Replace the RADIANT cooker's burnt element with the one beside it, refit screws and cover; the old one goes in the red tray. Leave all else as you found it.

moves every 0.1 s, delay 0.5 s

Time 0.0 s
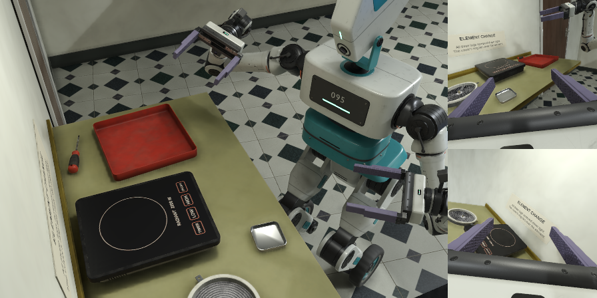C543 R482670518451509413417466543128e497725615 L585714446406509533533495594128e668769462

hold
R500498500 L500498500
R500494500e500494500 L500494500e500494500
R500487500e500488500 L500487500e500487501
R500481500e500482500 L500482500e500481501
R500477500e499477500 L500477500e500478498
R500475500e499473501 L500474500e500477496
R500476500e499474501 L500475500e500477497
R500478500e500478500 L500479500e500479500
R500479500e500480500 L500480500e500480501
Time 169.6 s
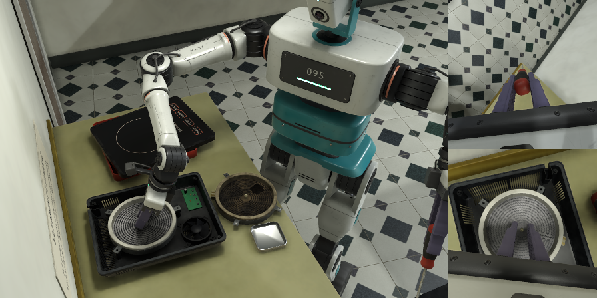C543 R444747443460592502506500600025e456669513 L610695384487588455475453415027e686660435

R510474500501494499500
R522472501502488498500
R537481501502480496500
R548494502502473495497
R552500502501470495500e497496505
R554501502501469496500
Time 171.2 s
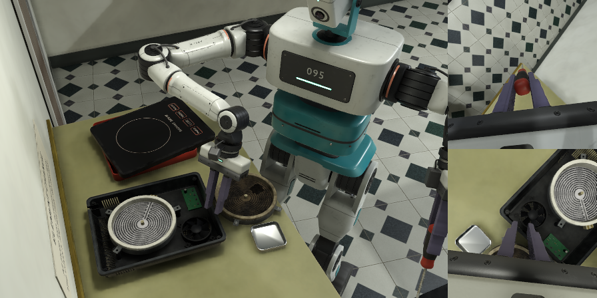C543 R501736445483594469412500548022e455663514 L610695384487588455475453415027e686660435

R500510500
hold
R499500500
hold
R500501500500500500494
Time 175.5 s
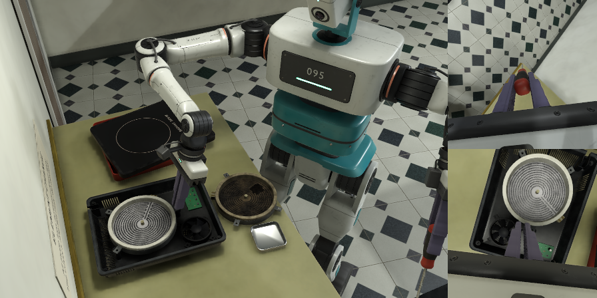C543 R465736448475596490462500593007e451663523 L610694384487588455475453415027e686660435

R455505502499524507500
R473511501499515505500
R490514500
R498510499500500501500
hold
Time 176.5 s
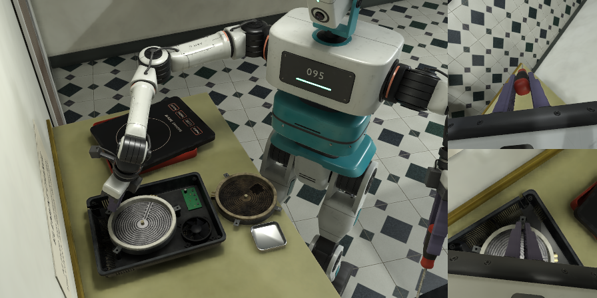C543 R425741451465593514536500593007e455666515 L610694384487588455475453415027e686660434

R487506505
R492507503
R497507501
R500505500
hold
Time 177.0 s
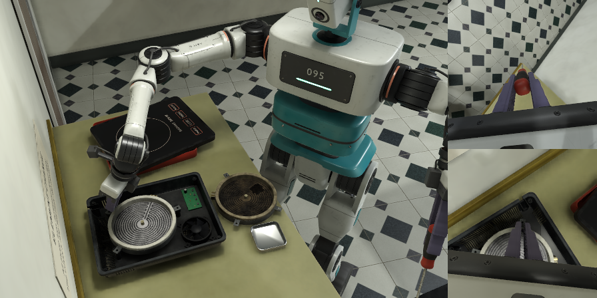C543 R422741452465593513536500593007e454667517 L610695384487588455475453415027e686660434

hold
hold
hold
R499500501
R499503501
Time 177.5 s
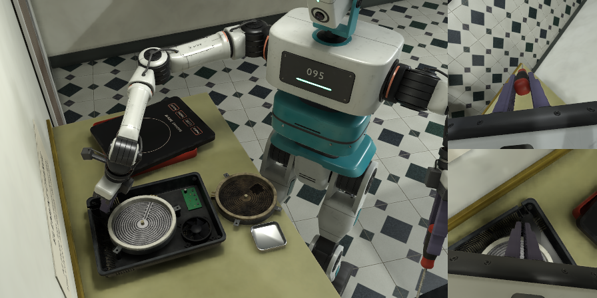C543 R419744453465593513536500593007e454668517 L610695384487588455475453415027e686660434

R500505500
hold
R500501500
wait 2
R500500500500500500509
hold
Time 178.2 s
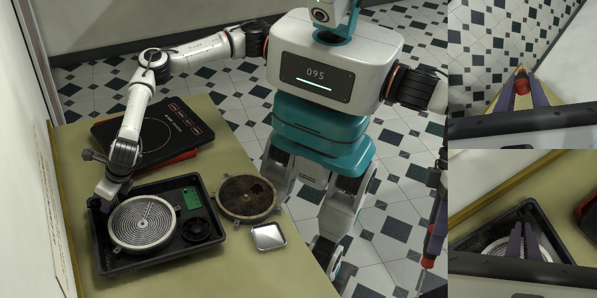C543 R419745453465593513536500593007e454669517 L610695384487588455475453415027e686660434

hold
hold
hold
hold
R500491500
R502482500500499500500
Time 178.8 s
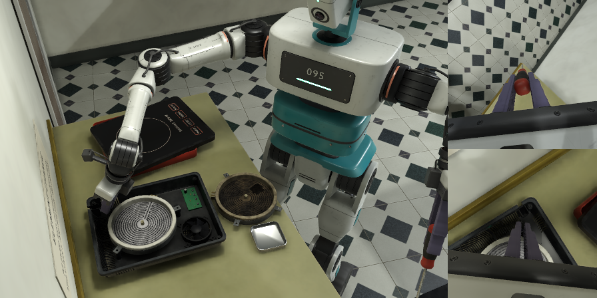C543 R419745453465593513536500593016e454669517 L610695384487588455475453415027e686660434

R515477501502490496500
R531478502505480492500
R545486503507470490500
R554496504507464488500e495493511
R558501504506462487500
R558501504505461487500
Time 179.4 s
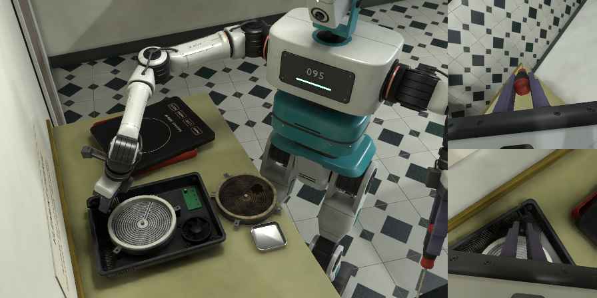C543 R420740453465593513533500594016e453666519 L610695384487588455475453415027e686660434

R558502504504460488500
R558502504502460489500
R559501504501460489500
R559500504500460489503
R558500503498460490500
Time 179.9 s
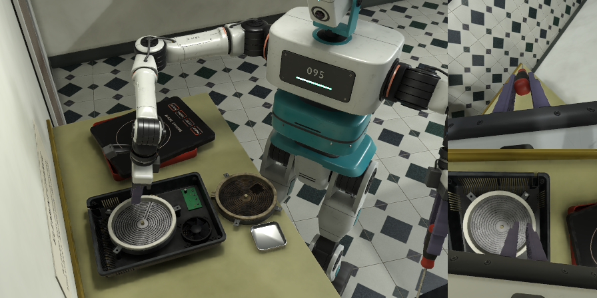C543 R447735455479598506470488595016e451663525 L610694384487588455475453415027e687659435

R558500503496460491500e501502496
R558501504495460492500
R558500504494460492500
R558499504492461493500
R558500504490461493500
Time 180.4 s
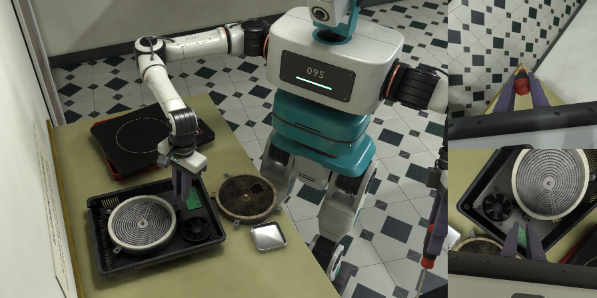C543 R479736457497600498411498546016e451665526 L610695384487588455475453415027e687659435

R557499503489461494500
R557499504488461495500
R556500504487462496500e509508482
R552503503487466496500e510508482
R538515502490475497500
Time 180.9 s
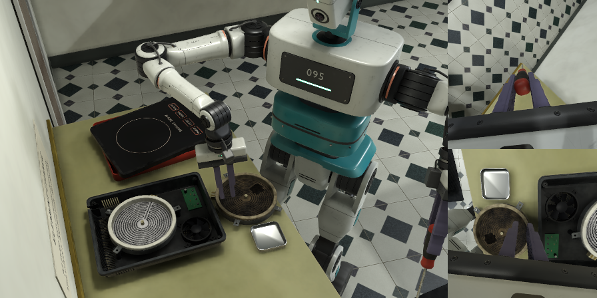C543 R511736458515598490405511471019e452668521 L610694384487588455475453415027e686660434

R522527502494485498500
R509527500497494499500
R502521500
R500512501
hold
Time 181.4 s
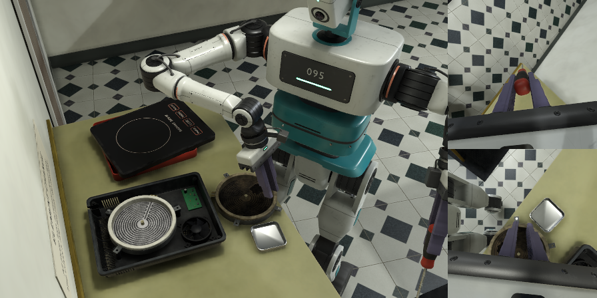C543 R541737460531594484447503415019e458673511 L610694384487588455475453415027e686660435

hold
hold
R499506499500500500494
R500513498
R500514499
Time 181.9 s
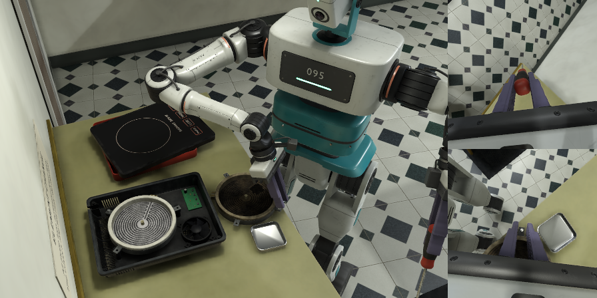C543 R545748460533593483454500411019e459679511 L610695384487588455475453415027e686660435

R500510500
R500505500499500500500
hold
hold
hold
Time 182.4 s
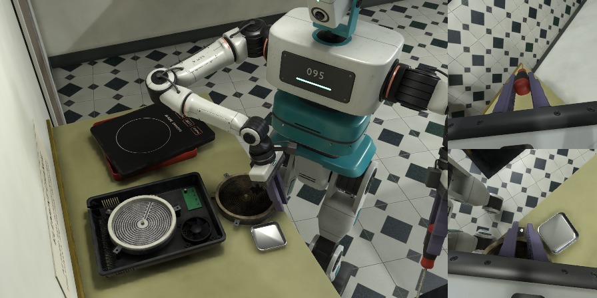C543 R545752460533593484454501411013e459682511 L610695384487588455475453415027e686660435

hold
hold
R500500500500500500495
hold
R500500500500500500495
hold
R500500500500500500497
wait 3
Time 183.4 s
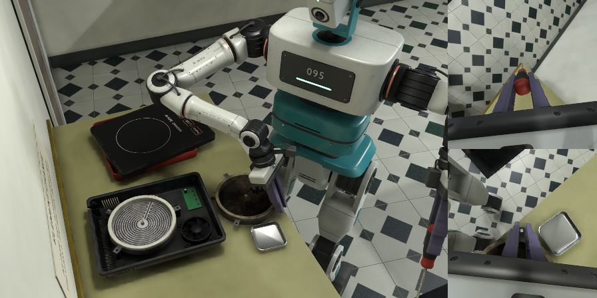C543 R545753460533593483454500411009e459682511 L610695384487588455475453415027e686660435

hold
hold
R500496500
R500490500
R500481500
R499473499500501500500
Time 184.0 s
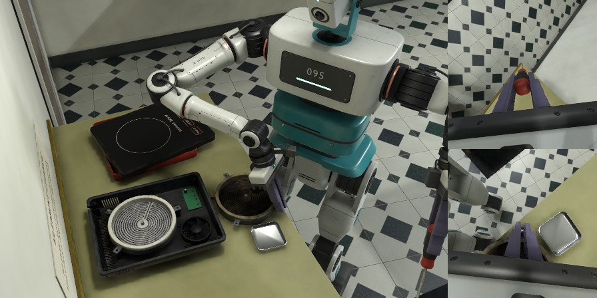C543 R545753460533593483454500411007e459682511 L610695384487588455475453415027e686660435

R491467497501504500500
R480464493502508501500e492475506
R465476488503514502500e491480512
R453492484504520503500e489488518
R448500482504522502500e491493518
R446501482503523503500
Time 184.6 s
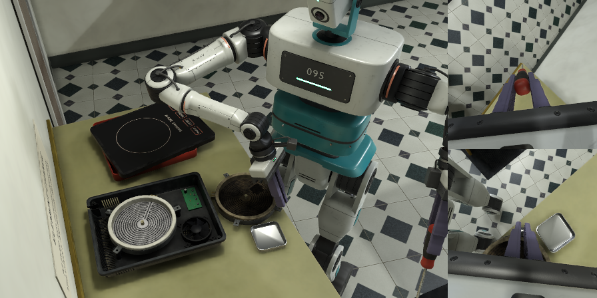C543 R544743460533593482453500412007e458676512 L610695384487588455475453415027e686660435

R446501482502523503500
R447501482502523503500
R447501482501523502500
R447500482500522502500
R447500482500522502500
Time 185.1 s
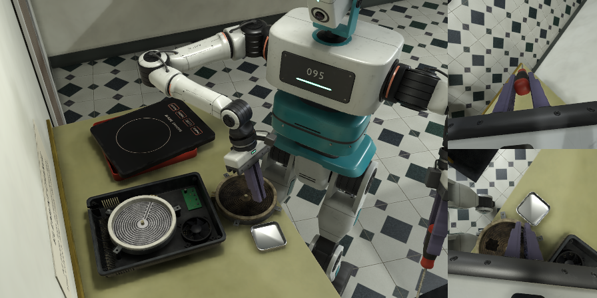C543 R522735452523595479427503432007e453669521 L610695384487588455475453415027e686660434

R447500482499523502500
R447500482499523502500e499497503
R447500482498523502500e500495499
R447500482497523502500
R447499482497523502500
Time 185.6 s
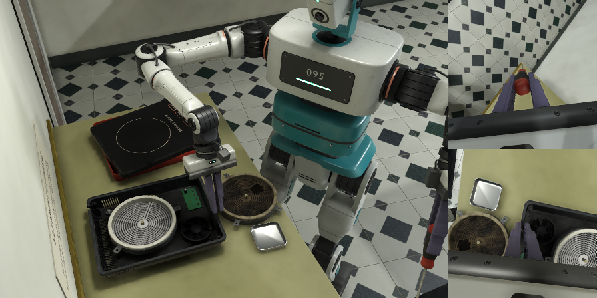C543 R492736443510596474405501469007e451668527 L610694384487588455475453415027e686660434

R447499482496522502500
R448500482495522501500
R449502483495522501500
R454504485495520501500
R472510490497512501500
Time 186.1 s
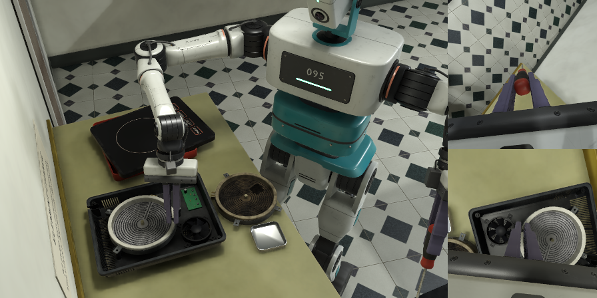C543 R463736433495595471401499513007e451667526 L610695384487588455475453415027e686660434

R489514495498504501500
R498511499
R500503500
R501500500
hold
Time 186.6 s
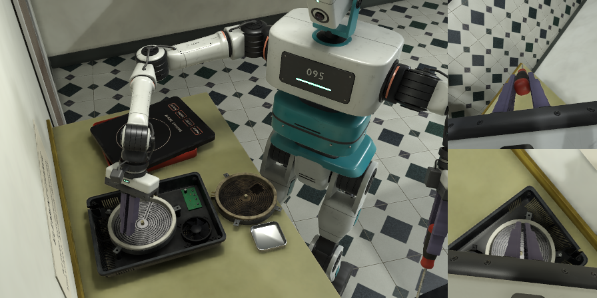C543 R436737425482593468413500550007e453670521 L610695384487588455475453415027e686660434

R500500499
R497501494
R494502489
R493504487
R494506489
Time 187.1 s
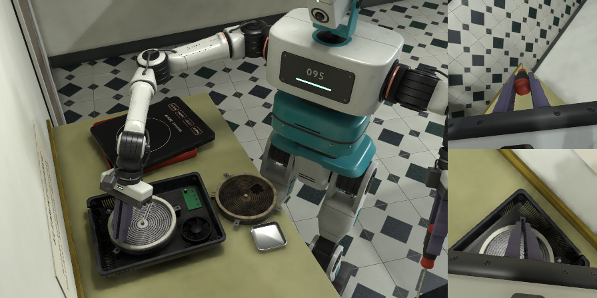C543 R435740424481593467414500551007e453671521 L610695384487588455475453415027e686660434

R497508493
R499507497
R499504499
hold
hold
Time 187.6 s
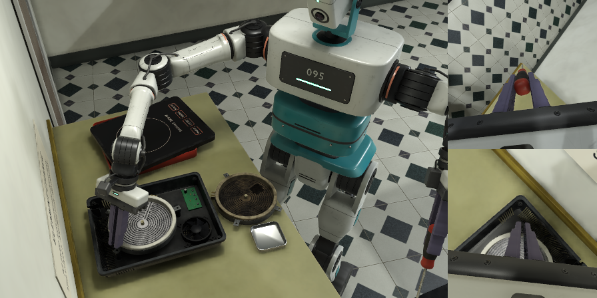C543 R432742419481593467414500551007e455672515 L610695384487588455475453415027e686660434

hold
R500500501
hold
R500503501
R500505501
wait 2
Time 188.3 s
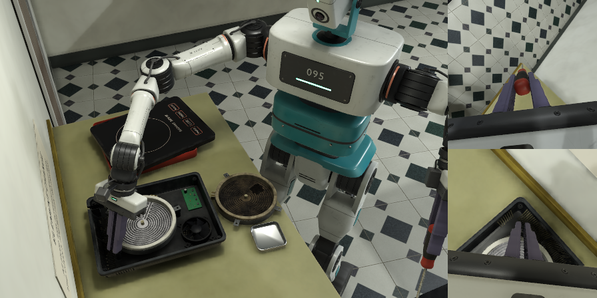C543 R431744418481593467414500551007e456673514 L610695384487588455475453415027e686660434

hold
R500501500500501500509
hold
hold
hold
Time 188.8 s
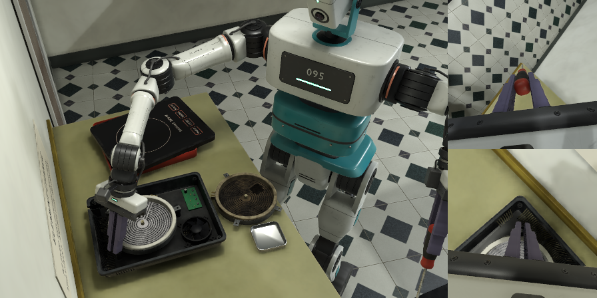C543 R431745419481592467414500551007e456674514 L610695384487588455475453415027e686660434

hold
hold
R500499500
hold
hold
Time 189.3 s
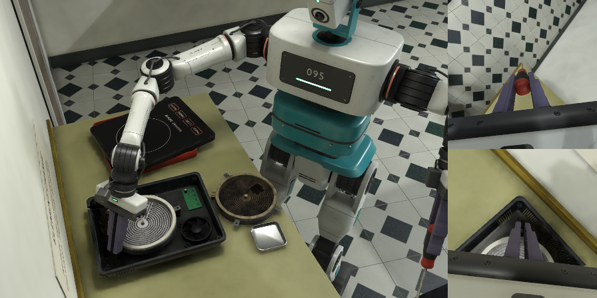C543 R431746419480593468414500552016e456674514 L610695384487588455475453415027e686660434

hold
R500491500
R501483501501498500500
R507477507504489503500
R514477515508478507500
R520486523512468511500
R525496529515460512500
R527500531517457512500e495489511
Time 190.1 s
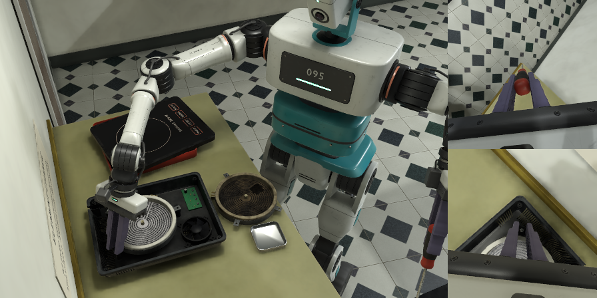C543 R431743419480593467414500551016e456672515 L609695384487588455475453415027e686660434

R528501531517456511500e496489509
R528501531517455509500e496490508
R527502532518455507500
R528500531518455506500
R528500530518455505500
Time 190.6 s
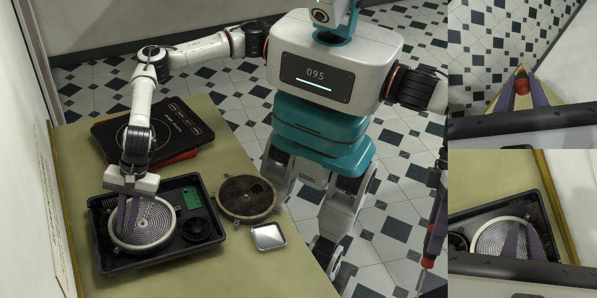C543 R441735430480595476402479497016e452666522 L610695384487588455475453415027e686659435

R528500531517454504500
R528500531517454502500
R528500531518455501500
R528501531518455500503e502491496
R528500530518454499500e501492497
